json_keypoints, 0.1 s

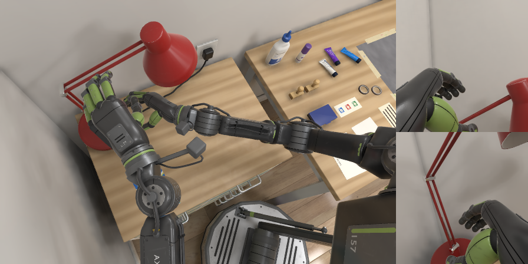R 653 -212 917, 68 46 -58, 71 -61 35, 58, tips 15 10 125, 21 83 125, 4 83 125, -12 84 122, -27 83 111. L 627 -172 1158, 41 -78 -48, -71 6 -70, 58, tips 15 -10 125, 21 -83 125, 4 -83 125, -12 -84 122, -27 -86 109. Camera 448 49 1646, 2 -36 -93, -94 -31 11
{"right": {"points": [572.3, -266.6, 986.1, 625.8, -187.9, 903.3, 681.2, -235.3, 930.6], "thumb": [15.2, 10.5, 124.6], "index": [21.0, 83.4, 125.4], "middle": [4.0, 83.1, 125.4], "ring": [-12.5, 84.2, 121.7], "little": [-26.9, 82.6, 110.9]}, "left": {"points": [578.2, -78.6, 1215.9, 599.3, -169.3, 1130.9, 654.7, -174.0, 1185.2], "thumb": [15.1, -10.5, 124.6], "index": [21.0, -83.1, 125.5], "middle": [4.0, -83.4, 125.3], "ring": [-12.4, -84.2, 121.6], "little": [-27.4, -86.3, 109.1]}}

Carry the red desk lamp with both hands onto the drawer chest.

{"right": {"points": [614.1, -266.2, 984.0, 679.0, -188.1, 909.1, 724.8, -249.1, 926.0], "thumb": [15.3, 10.2, 124.6], "index": [21.0, 84.0, 125.7], "middle": [4.0, 83.2, 125.5], "ring": [-12.5, 83.6, 121.7], "little": [-27.4, 85.5, 109.1]}, "left": {"points": [597.6, -102.2, 1215.6, 618.1, -187.8, 1125.1, 672.5, -197.5, 1180.4], "thumb": [15.2, -10.2, 124.6], "index": [21.0, -83.7, 125.7], "middle": [4.1, -83.1, 125.4], "ring": [-12.5, -84.3, 121.7]}}
